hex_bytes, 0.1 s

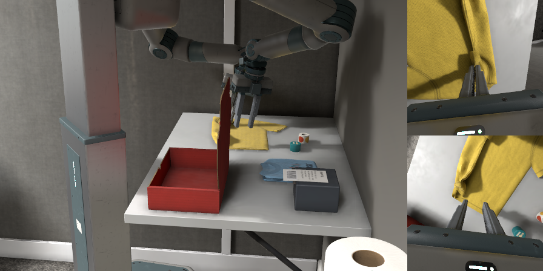R 136 551 1697, -17 98 7, 95 14 27, 40. L 98 602 1917, -26 96 11, -96 -27 12, 4. Base. Camera 634, 0 33 94, 100 0 0

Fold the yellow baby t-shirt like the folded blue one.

8087E88007C77D7899B05800800800800800800F31800800800
